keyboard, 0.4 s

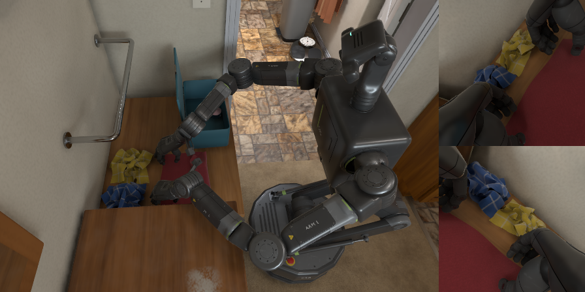R -170 985 659, 0 100 0, -99 0 -13, 35, tips 15 22 125, 21 72 126, 4 72 125, -12 73 122, -28 75 109. L -157 986 493, 1 100 0, 94 -1 -35, 36, tips 15 -21 124, 21 -73 125, 4 -72 126, -13 -73 121, -27 -75 109. Base. Camera 1021, 3 80 60, 100 -3 0

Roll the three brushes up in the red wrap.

R> a4 f15 L> a5 f15
